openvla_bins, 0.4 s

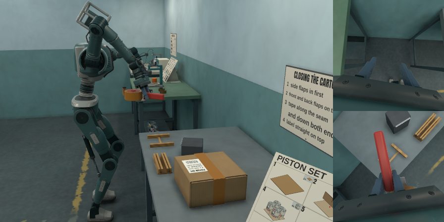R -110 -82 1730, 37 93 8, -44 25 -86, 22. L -169 -307 2392, 50 84 22, -3 28 -96, 66. Base. Camera 667, -1 -96 -28

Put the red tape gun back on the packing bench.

128 128 128 128 128 128 0 128 128 128 128 128 128 153 136 129 128
